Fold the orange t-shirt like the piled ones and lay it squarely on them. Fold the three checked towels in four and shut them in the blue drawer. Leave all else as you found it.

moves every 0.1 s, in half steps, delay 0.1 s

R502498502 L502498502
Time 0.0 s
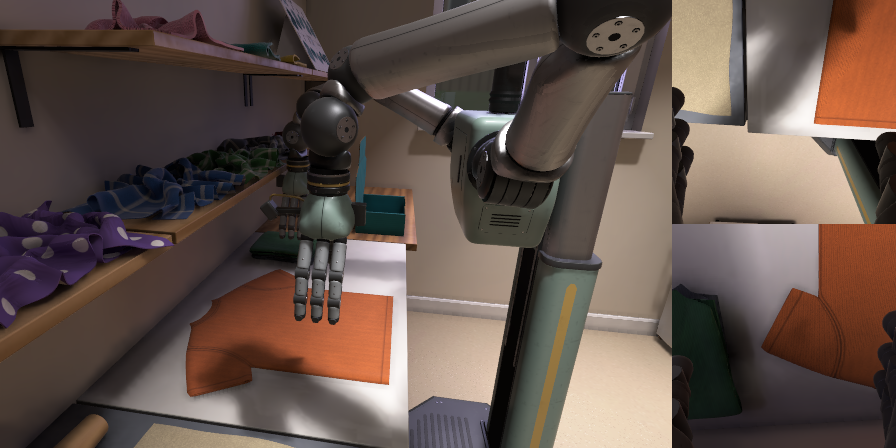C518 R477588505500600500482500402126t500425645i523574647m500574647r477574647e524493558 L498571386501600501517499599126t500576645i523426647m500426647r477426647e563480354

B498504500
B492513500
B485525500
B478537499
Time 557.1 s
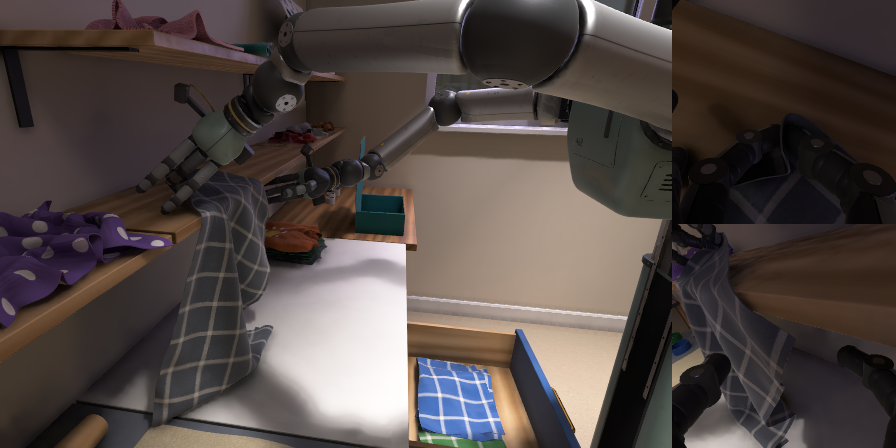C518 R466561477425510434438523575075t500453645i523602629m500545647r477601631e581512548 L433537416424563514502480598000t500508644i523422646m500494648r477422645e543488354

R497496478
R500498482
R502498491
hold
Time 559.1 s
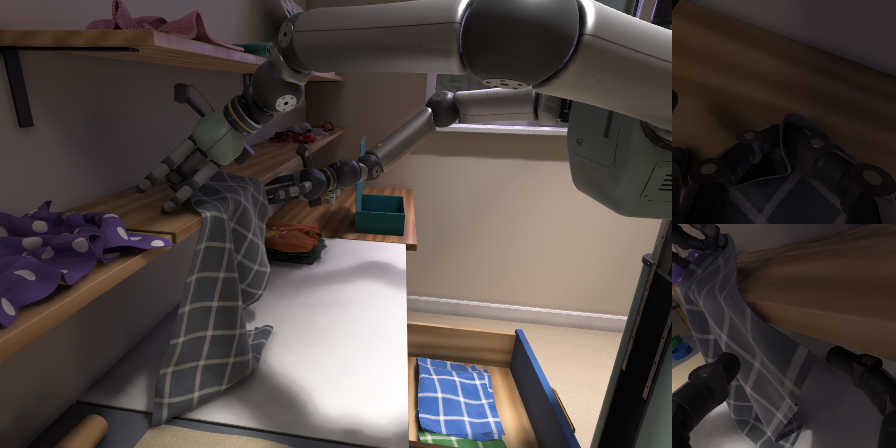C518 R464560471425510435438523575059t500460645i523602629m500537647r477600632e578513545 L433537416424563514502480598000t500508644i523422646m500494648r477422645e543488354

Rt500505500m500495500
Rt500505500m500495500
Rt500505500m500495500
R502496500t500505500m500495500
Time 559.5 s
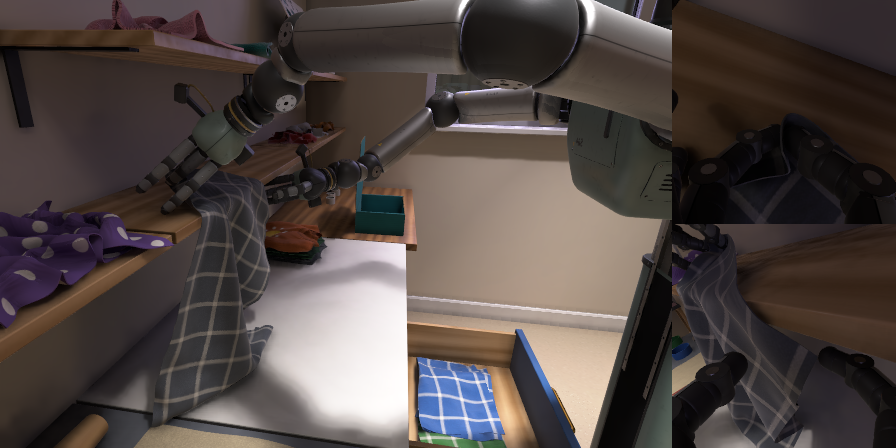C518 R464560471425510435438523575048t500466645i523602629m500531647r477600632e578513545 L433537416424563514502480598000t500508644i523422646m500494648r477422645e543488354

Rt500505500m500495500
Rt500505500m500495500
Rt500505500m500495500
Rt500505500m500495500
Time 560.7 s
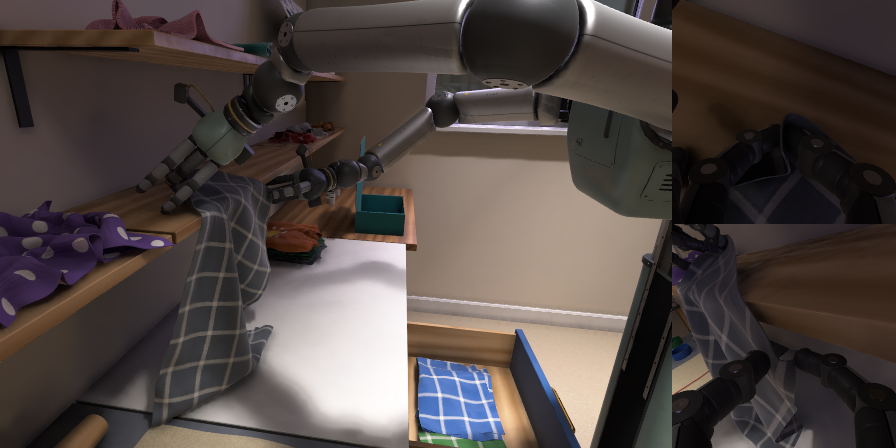C518 R464560471425510435438523575015t500482645i523602629m500514647r477600632e578513545 L433537416424563514502480598000t500508644i523422646m500494648r477422645e543488354

Rt500505500m500495500
Rt500505500m500495500
Rt500505500m500494500
Rt500506500m500494500
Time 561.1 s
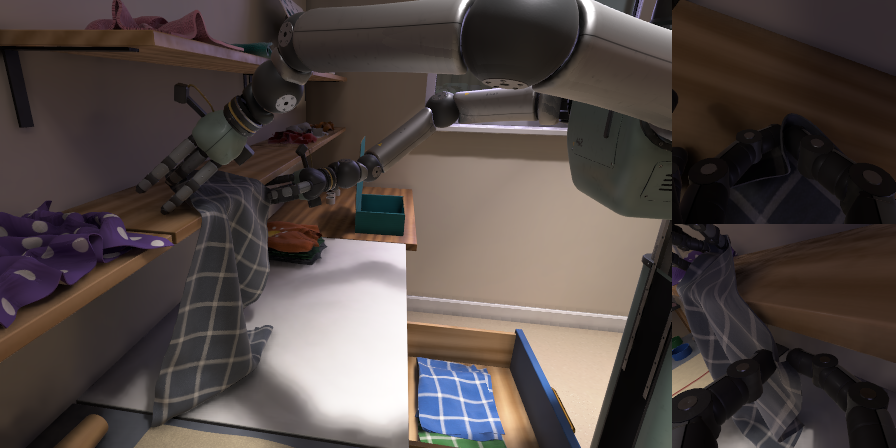C518 R464560471425510435438523575005t500487645i523602629m500509647r477600632e578513545 L433537416424563514502480598000t500508644i523422646m500494648r477422645e543488354

Rt500506500m500494500
Rt500507499m500494499
Rt500504499
Rt500516492i500497503m500475487r500501499
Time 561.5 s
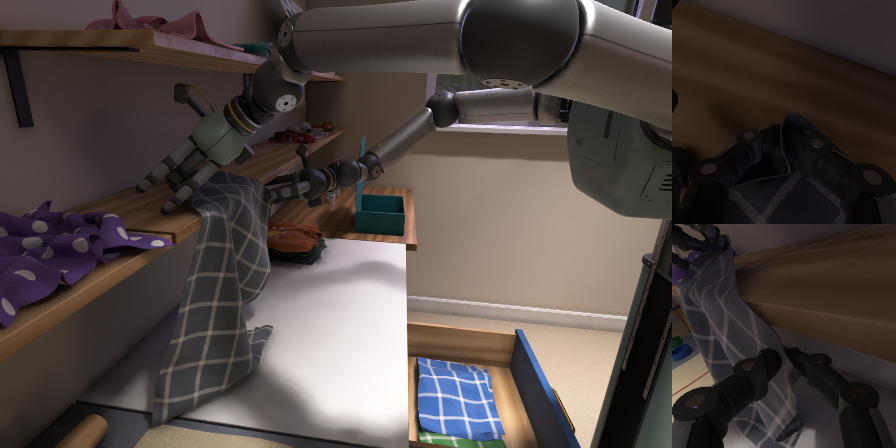C518 R464560471425510435438523575000t500489647i523602629m500507649r477600632e578513545 L433537416424563514502480598000t500508644i523422646m500494648r477422645e543488354

Rt500528483i500494505m500460471r500498501
Rt500536476m500451457r500495504
Rt500535476i500494505m500452458r500494504
Ri500494505r500496503
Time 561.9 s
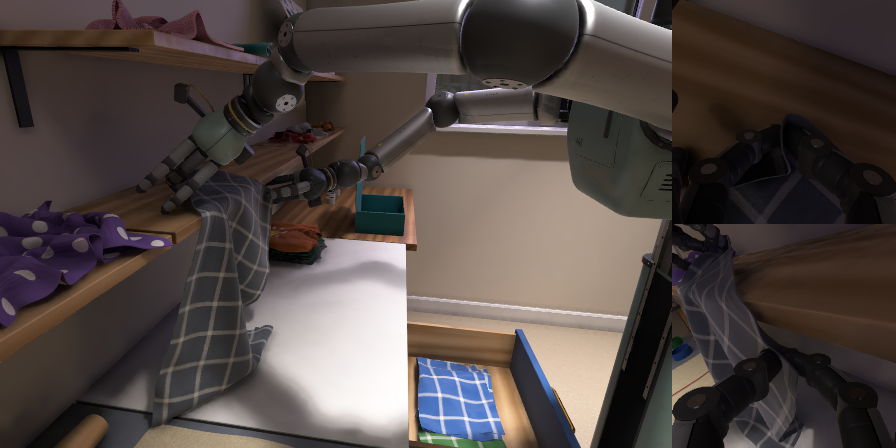C518 R464560471425510435438523575000t500490646i523598633m500505648r477595636e578513544 L433537416424563514502480598000t500508644i523422646m500494648r477422645e543488354

Ri500494505r500498502
Ri500493505
Ri500494504
Rr500499500
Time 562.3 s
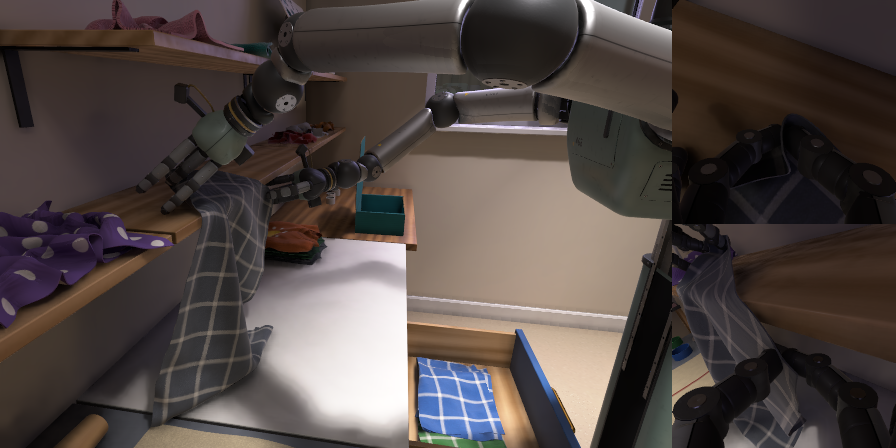C518 R464560471425510435438524575000t500491645i523593637m500505648r477589640e578513545 L433537416424563514502480598000t500508644i523422646m500494648r477422645e543488354

Ri500495503r500498501
Ri500494503r500496502
Ri500494503r500495503
Ri500494503r500495503
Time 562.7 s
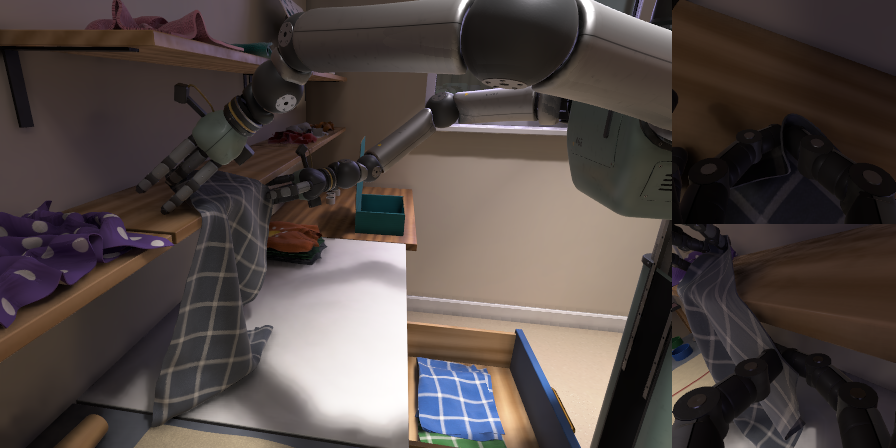C518 R464560471425509435438524575000t500491645i523587641m500505648r477587641e578513545 L433537416424563514502480598000t500508644i523422646m500494648r477422645e543488354

Ri500494503r500496502
Ri500494503
Ri500495503
Ri500496502r500498501
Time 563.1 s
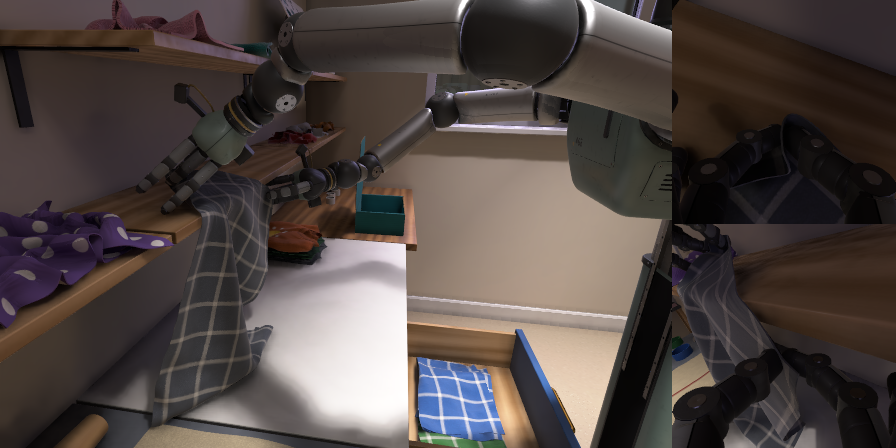C518 R464560471425510435438524575000t500491645i523581643m500505648r477582644e578513545 L433537416424563514502480598000t500508644i523422646m500494648r477422645e543488354

Rr500498501
Rr500498501
hold
Rr500499500
R504496499r500499500 L506498499
R514496497504502499500r500498500 L514498499500504502500
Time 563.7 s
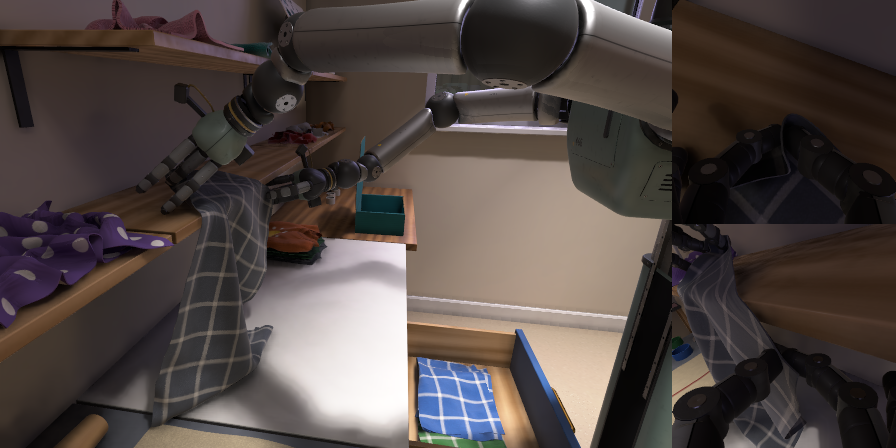C518 R464560471425509435438524575000t500491645i523578645m500505648r477579645e578513545 L434537416424563514502480598000t500508644i523422646m500494648r477422645e543488354

R524496497504504499500 L524498499500506502500t500483491m500530482
R534496497503508497500 L539496500501510504500t500480489m500534478
R540496497501510496500 L547494500501514506500t500477487m500538474
R541498499501510494500t500531480m500455464r500500501 L551492499501516506500t500478488m500536475r500501501
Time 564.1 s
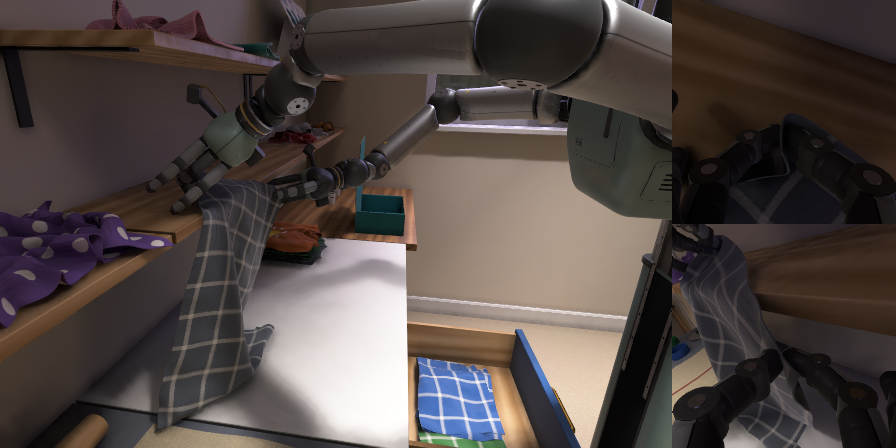C518 R469559471422511438441524578000t500491645i523578645m500505648r477577645e580511547 L439536416423561519508480598000t500508644i523422646m500494648r477422645e545488348

R537498502501512494500t500526484i500497501m500461472r500497502 L551492497501516506500t500484492i500501500m500529483r500503501
R528486506503512493500t500521489i500495502m500468480r500495502 L551490497501516506500m500527484r500502501
R522476507507510492500t500518491i500497501m500472484r500497501e509462514 L548488494501514506500r500501500
R521458510507508492500i500500499r500501500e513450513 L547482492502514508500r500499500
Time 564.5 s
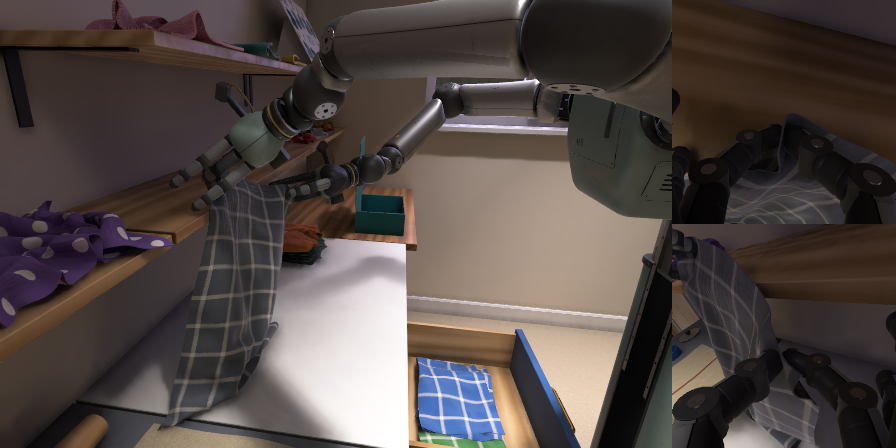C518 R476558472418516445450525583000t500491646i523575646m500505648r477574647e584507553 L450535416423557528521480596000t500508644i523423646m500494648r477424646e550489336

R519446512507508492500i500502499r500503499 L547480492504514507500
R514430515507510494500t500522489i500503499m500468480 L544476494503514505500i500499500
R514418515510510498500t500525486i500504499m500464475 L540472495501512506500r500499500
R513436512511508494500t500524487i500501500m500465477 L530472496502512508500
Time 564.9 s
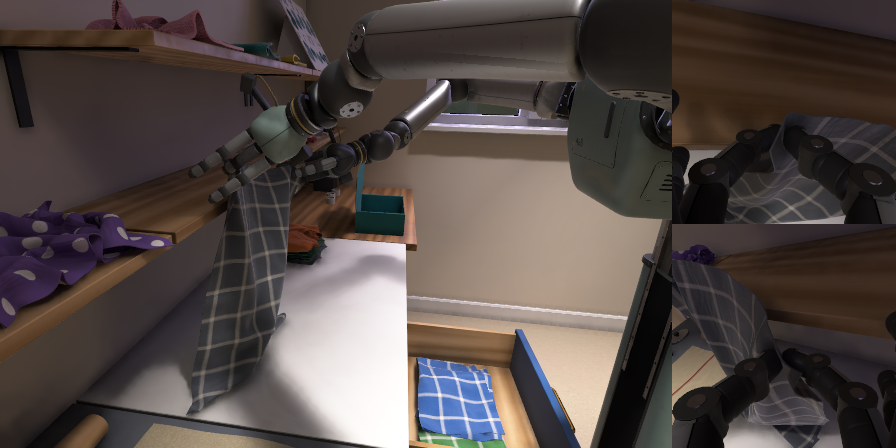C518 R479546474415523452457524587000t500491646i523576646m500505648r477576646e589496556 L459530415424553537531480593000t500508644i523423645m500494648r477423646e557490326

R506438511509508494500t500518491m500472484r500499500 L521474495504512507500
R504442509505508495500r500500499 L516472497503512505500
R504446507503506495500 L512470497503512505500
R503444505503506495500i500501500 L512466499503512505500r500500499
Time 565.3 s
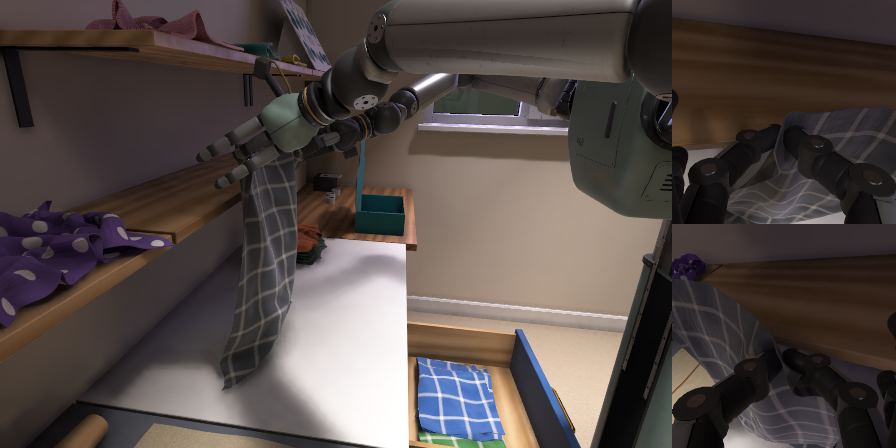C518 R480533477414529458463521591000t500490646i523576646m500505648r477576646e593485558 L464525414425548545540480589000t500508644i523422646m500494648r477422646e562490320

R504444507503506495500r500502500e506460490 L512466497503510505500
R503442505503506495500e505456487 L512462497504510507500
R503442505503506495500 L510460500504512507500
R501444506503508495500i500500499 L508460498503510505500
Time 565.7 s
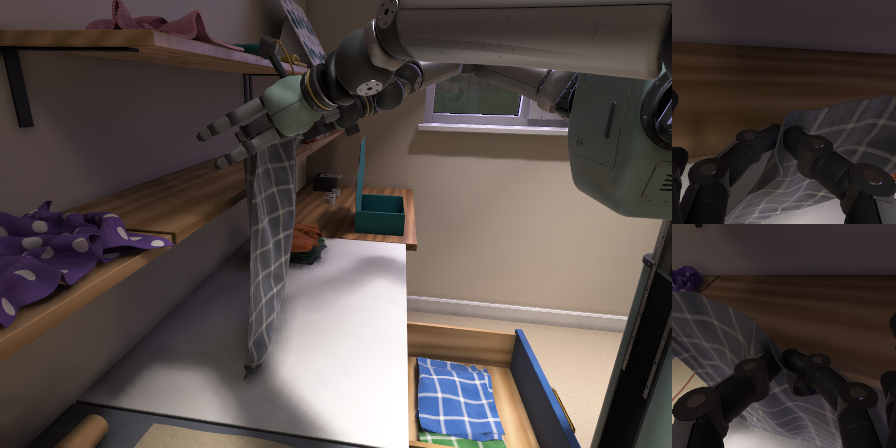C518 R480521478413533463468520592000t500490646i523577646m500505648r477578645e595476557 L466517414426543552549480585000t500508644i523422646m500494648r477422645e565490317

R499446506503508495500 L506458499503510505500m500528484
R499448504503506497500 L506460499503510505500
R498454502502504498500 L504464499503508505500
R498462500502504498500 L502470502503506503500
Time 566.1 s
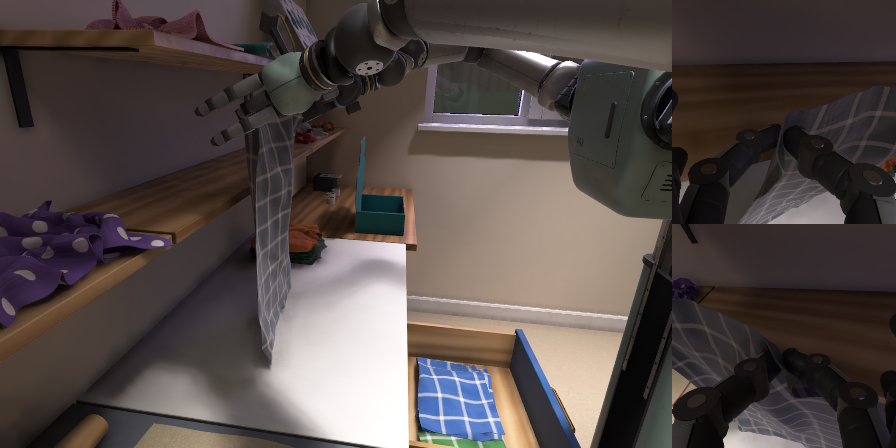C518 R480510479413536468473519594000t500490646i523577645m500505648r477578645e597469555 L467509413429539558556480581000t500508644i523422646m500494648r477422645e567490315

R500474502502504498500 L502478502501504504500
R500486502 L502488502
R502494502
hold
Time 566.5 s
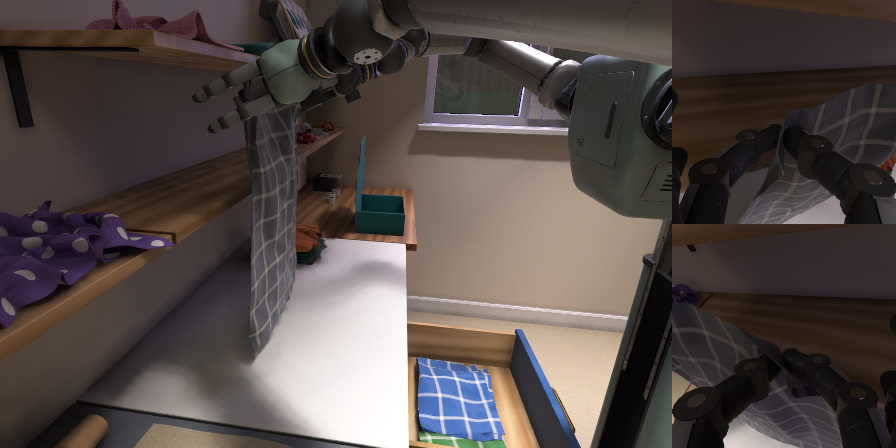C518 R479506479412538470475519595000t500490646i523577645m500505648r477578645e597466553 L467505413429537560558481579000t500508644i523422646m500494648r477422645e568490314

hold
L504498501
hold
L504498501
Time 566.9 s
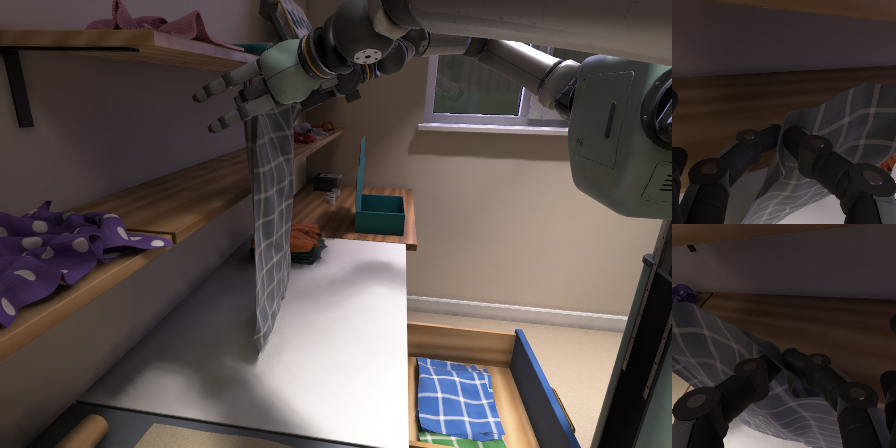C518 R479506479412538470475519595000t500490646i523577645m500505648r477578645e597466553 L467505413429537560558481579000t500508644i523422646m500494648r477422645e568490314

hold
hold
hold
hold
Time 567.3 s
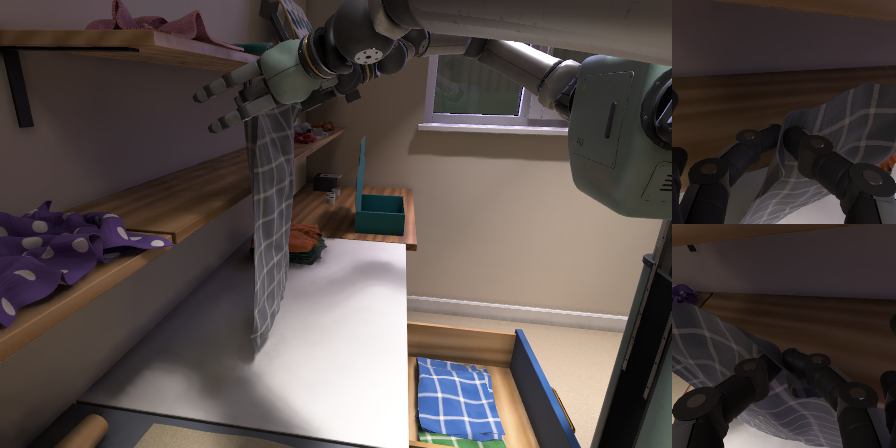C518 R479506479412537470475519595000t500490646i523577645m500505648r477578645e597466553 L467505413429537560558481579000t500508644i523422646m500494648r477422645e568490314

hold
hold
hold
hold
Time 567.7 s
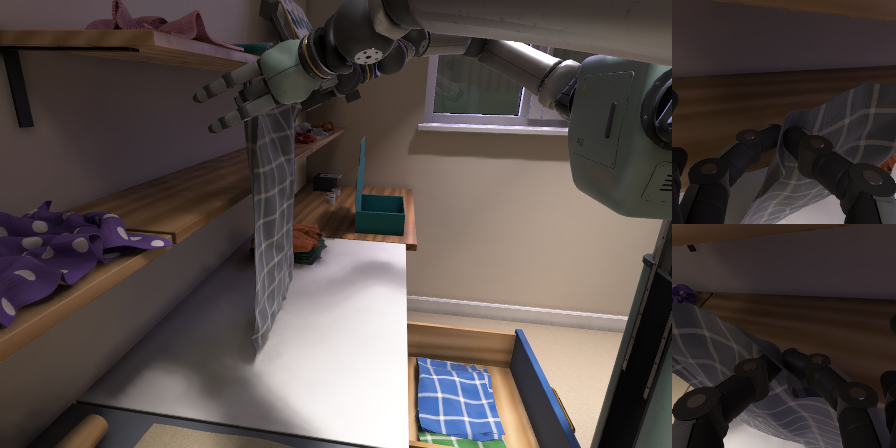C518 R479506479412538470475519595000t500490646i523577645m500505648r477578645e597466553 L467505413429537560558481579000t500508644i523422646m500494648r477422645e568490314

hold
hold
hold
hold
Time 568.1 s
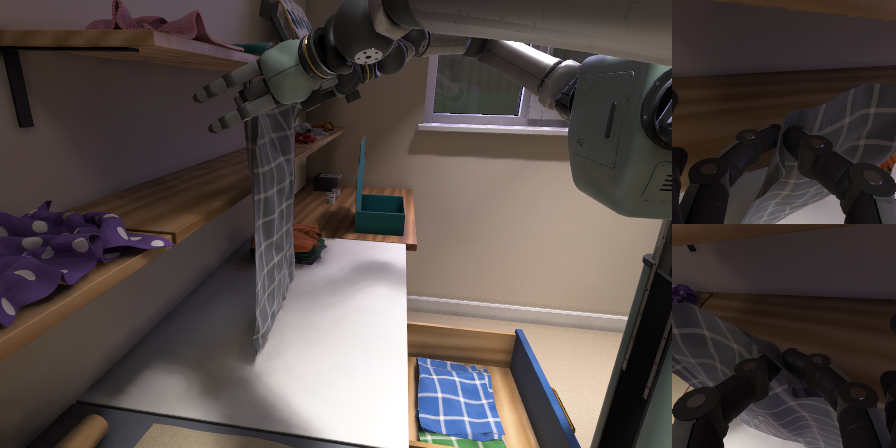C518 R479506479412538470475519595000t500490646i523577645m500505648r477578645e597466553 L467505413429537560558481579000t500508644i523422646m500494648r477422645e568490314

hold
hold
hold
hold
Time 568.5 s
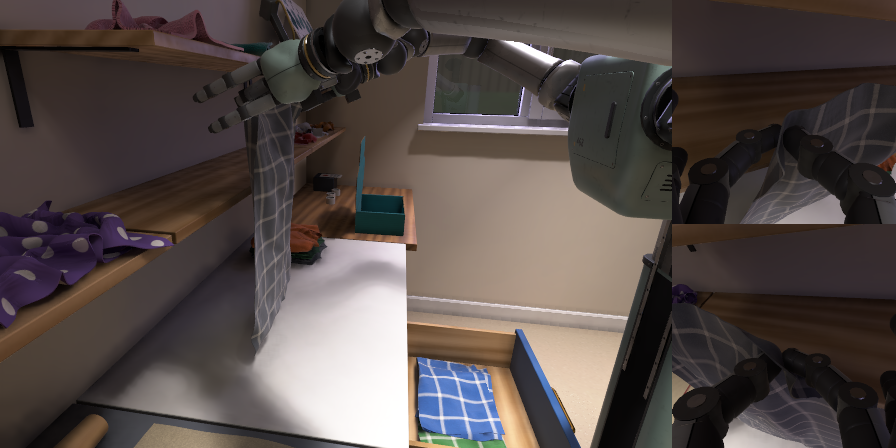C518 R479506479412537470475519595000t500490646i523577645m500505648r477578645e597466553 L467505413429537560558481579000t500508644i523422646m500494648r477422645e568490314

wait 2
R505504503 L506504501500502498500
R509512502502500498500 L510512498
R515520503501500496500 L513518495497500497500
R518522500501500496500 L517522494495498495500
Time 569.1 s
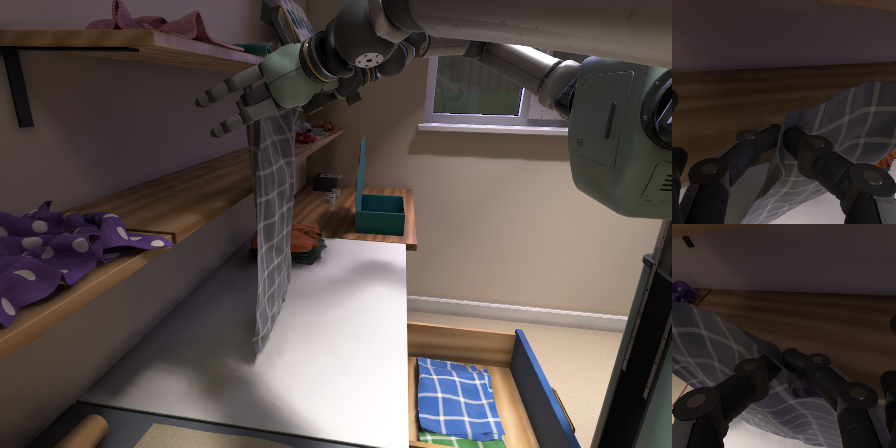C518 R480508479413539470475519595000t500490646i523577645m500505648r477578645e597466553 L468507413430538561558481579000t500508644i523422646m500494648r477422645e568490314

R526524498501500494500 L525522494495498495500
R532522497500502492500e504494499 L532520495497500495500e510496492
R538518496500502492500e506490499 L538518494498500492500
R541516493500502492500 L541514493498498492500
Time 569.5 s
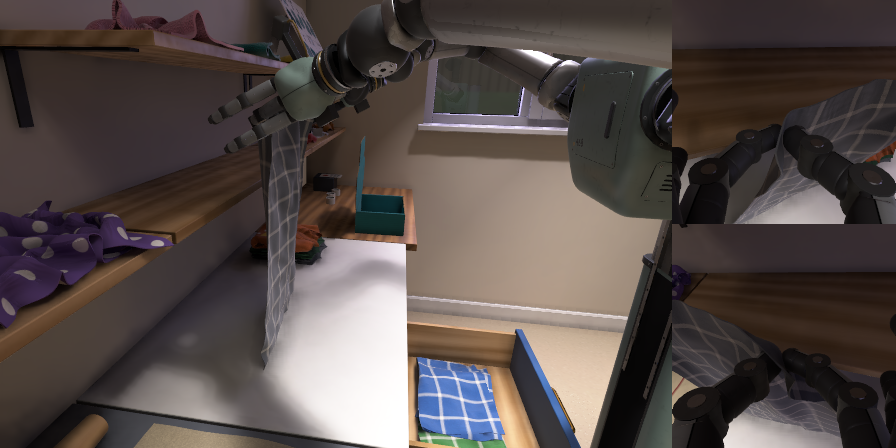C518 R485513479415543471477520595000t500490646i523577645m500505648r477578645e598466554 L473513412432543559557480580000t500508644i523422646m500494648r477422645e570490312

R539516493498502492500 L539518493496498493500
R536520494498500492500 L536520494496500493500
R532524495500500492500 L532522495498500492500
R530526496500502492500 L530524496498500492500
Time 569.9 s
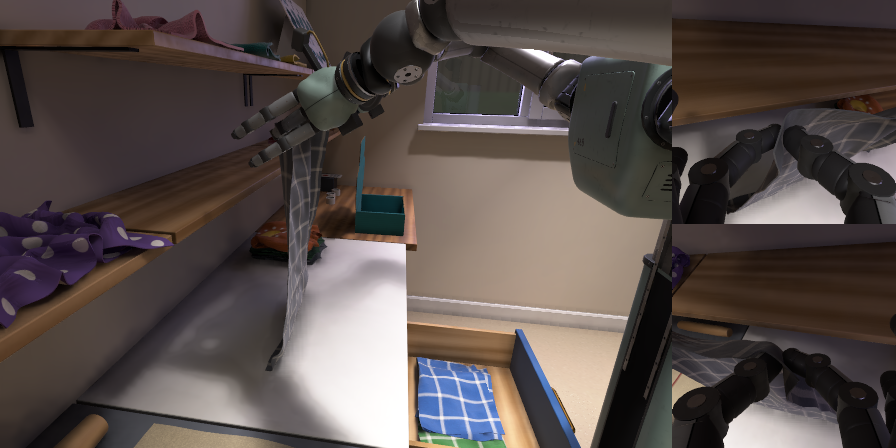C518 R493518477417548471479522595000t500490646i523577645m500505648r477578645e600465555 L481517410434548557555478581000t500508644i523422646m500494648r477422645e574491309

R531526493498500492500 L532526495496500493500
R532528495498500492500 L532528495496500493500
R530528497500500492500 L532528497498500492500
R530528496500500492500 L530528496498498492500
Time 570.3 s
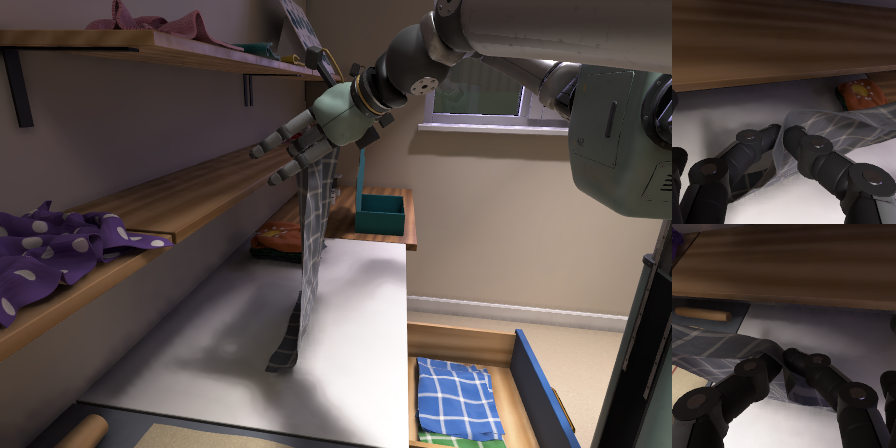C518 R500524476420553471481523595000t500490646i523577645m500505648r477578645e601466556 L487524409436553556553477582000t500508644i523422646m500494648r477422645e576492307

R530530496500502492500 L530528496496498493500
R530528496500502492500 L530526496496500493500
R530526496500500490500e497496497 L530526496496500491500
R530526496500500490500e497496495 L532528495495500489500
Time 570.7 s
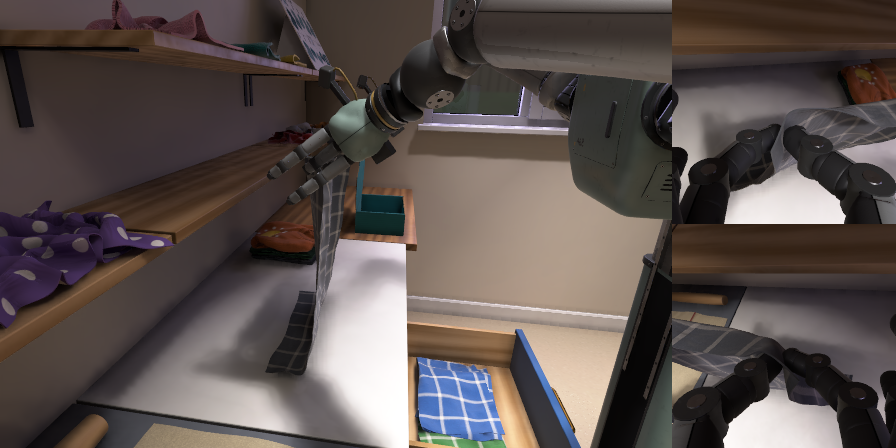C518 R506531475424558472483524596000t500490646i523577645m500505648r477578645e600467556 L493530408439558555551475583000t500508644i523422646m500494648r477422645e578493306

R530526496500502490500e495500495 L532526497496500491500
R530528496500502490500e495502497 L530526496496498491500
R532528495498502490500e495502497 L530526496496498491500
R530528496500502490500 L530526496498498490500
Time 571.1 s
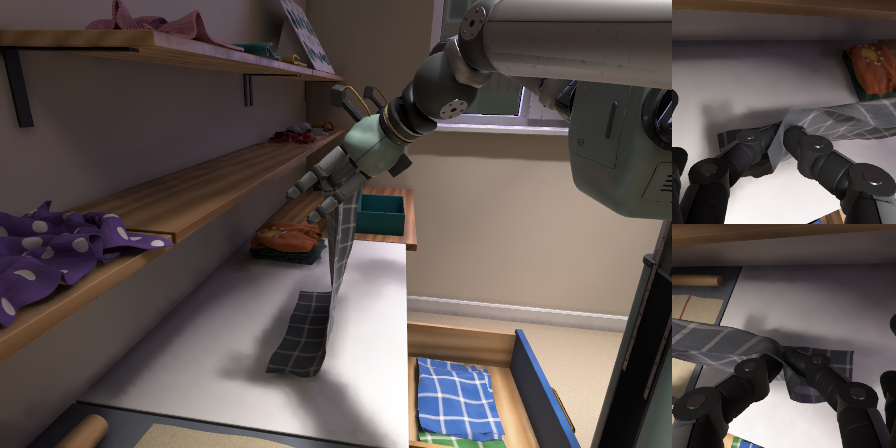C518 R512537474428564472486526596000t500490646i523577645m500505648r477578645e600466555 L499537406443564552548474584000t500508644i523422646m500494648r477422645e579494305

R530526496500500490500 L530526497498500490500
R529526494500500490500 L530526496496500491500
R526524496500502490500 L528524496496500491500
R524522497500502490500 L524522497496498491500
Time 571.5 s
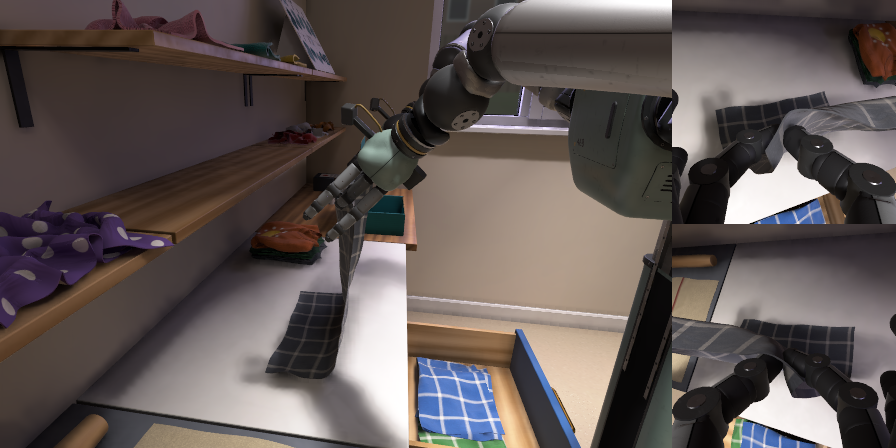C518 R518544472433569473489527596000t500491646i523577645m500505648r477578645e599466555 L506543405448569550546473585000t500508644i523422646m500494648r477422645e580495304

R520518498 L520518498
R516512499499500496500 L514512499499500496500
R510506500 L510504500
hold
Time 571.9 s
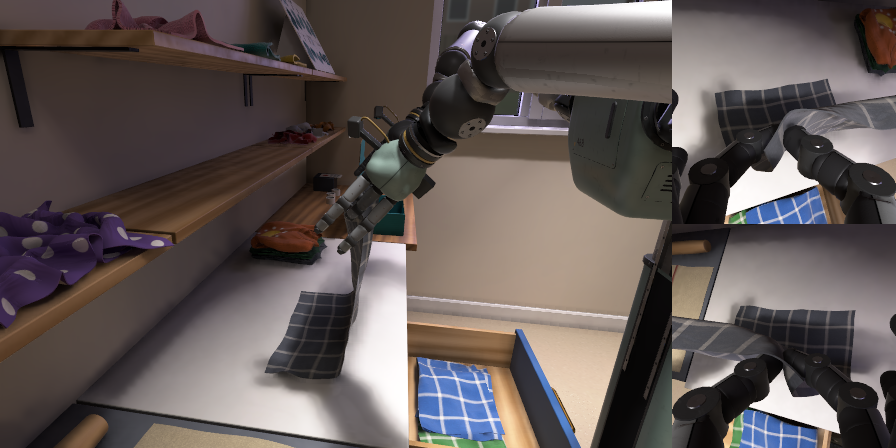C518 R521547472436572473491528596000t500491646i523577645m500505648r477578645e598467554 L509547405451572549544472585000t500508644i523422646m500494648r477422645e580496304

L502498502
hold
hold
hold
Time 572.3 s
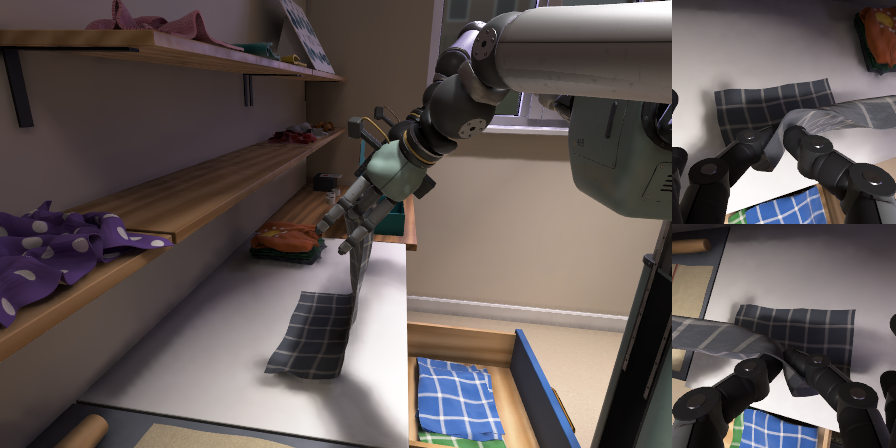C518 R522548472436572473491528596000t500491646i523577645m500505648r477578645e598467554 L509547405451572549544472585000t500508644i523422646m500494648r477422645e580496304

hold
hold
hold
L500498502
hold
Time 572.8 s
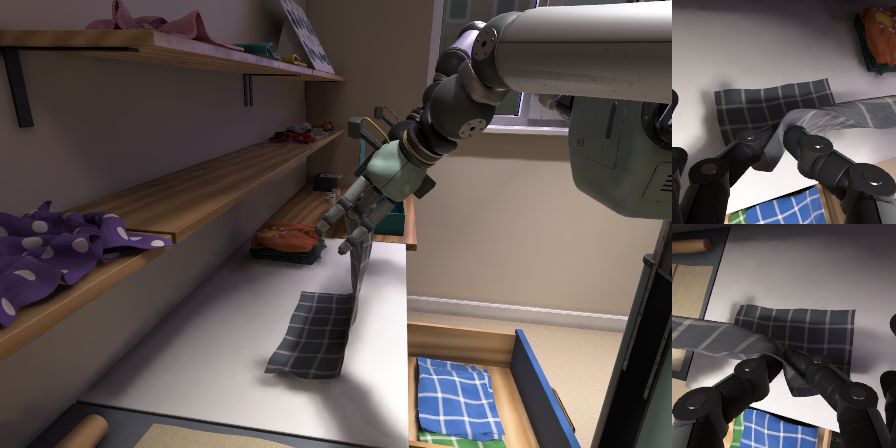C518 R522548472436572473491528596000t500491646i523577645m500505648r477578645e598467554 L509547405451572549544472585000t500508644i523422646m500494648r477422645e580496304

R507500503498502500500 L506500501500498500500
R513506503496504499500 L514506499503496497500
R522514505492508500500 L520514498507492496500
R528522508490512500500 L526520496509486496500
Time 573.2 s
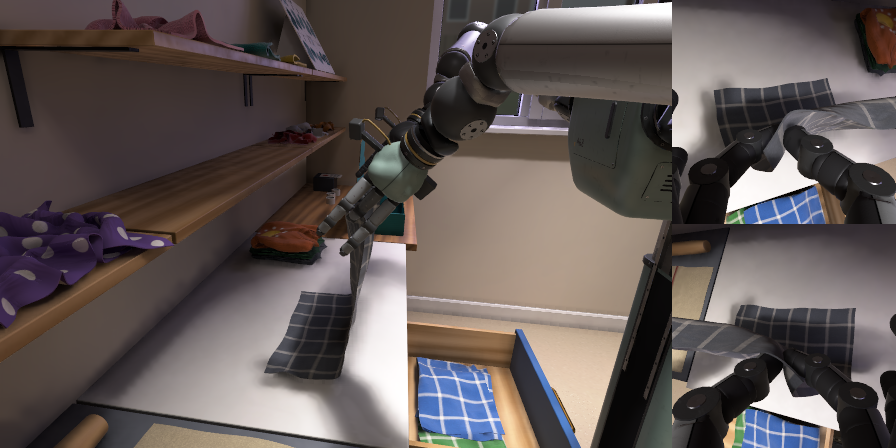C518 R522548472436572473493530595000t500491646i523577645m500505648r477578645e598468555 L510548405451572549542470586000t500508644i523422646m500494648r477422645e581496304

R534528507485516499500 L534526497511484495500
R538532504484518500500 L538530496513482493500
R539534502484518500500e495520507 L538534494515482493500
R539536500485516499500 L535536492515484493500
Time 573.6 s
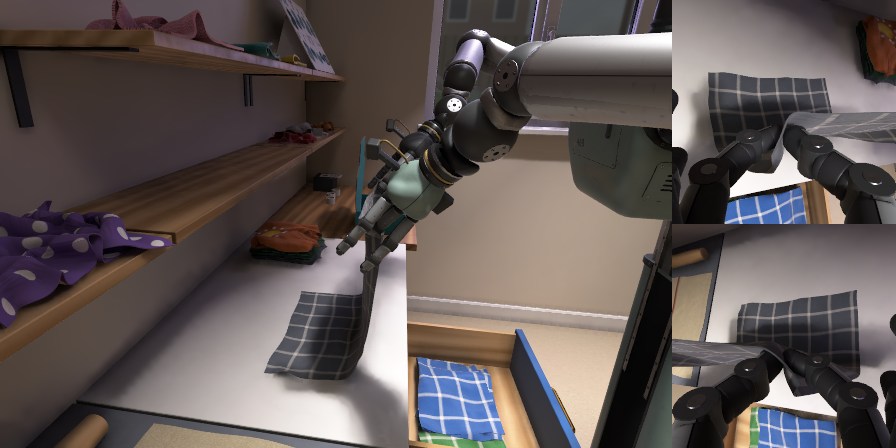C518 R529554473433569473503539592000t500490646i523577645m500505648r477578645e599472558 L516553404448570549531462587000t500508644i523422646m500494648r477422645e585500301

R534534497487514499500 L533534491513486493500t500483492m500530482
R530534496487512497500t500520490m500470482 L531532493511488494500t500480489m500534477
R526526496489510498500t500523487m500466477 L525526494509490494500t500477487m500538473
R520520500491508498500t500526485m500462473 L519520494505492495500t500474484m500542468
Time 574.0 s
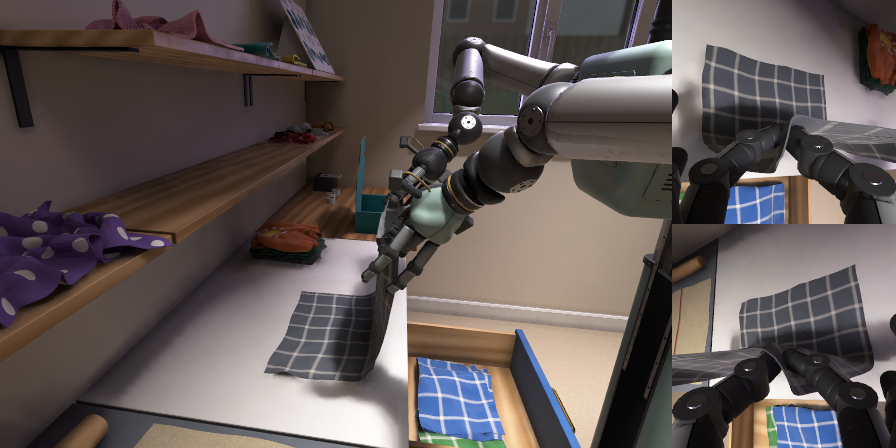C518 R536562472431567473513548587000t500490646i523577645m500505648r477578645e597478559 L523561403446567551519451585000t500508644i523422646m500494648r477422645e592503298

R515514501t500529482m500458468 L513512495503494497500t500472482m500545464
R507504503498502500500t500531480m500455463 Lt500469479m500547459
Rt500534477m500452458
hold
